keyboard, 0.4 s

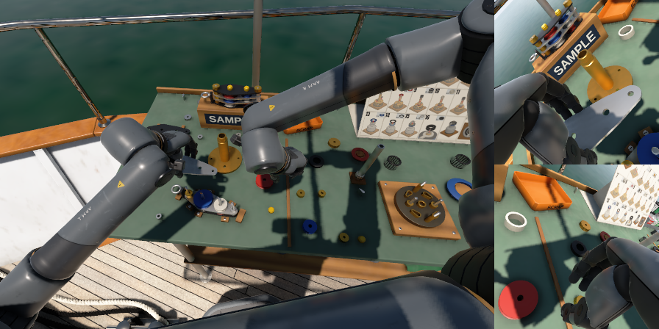R 99 520 343, 0 100 0, 78 0 63, 28, tips 17 25 123, 26 70 124, 6 69 124, -13 41 67. L -172 497 367, -2 100 0, -28 0 -96, 52, tips 17 -11 124, 26 -78 124, 6 -80 125, -14 -43 56. Base. Head -10 54. Camera 609, 0 81 59, 100 0 0

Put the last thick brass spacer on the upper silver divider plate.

R> d88 f17 s9 e14 z2 L> d52 f2 s54 e4 x15
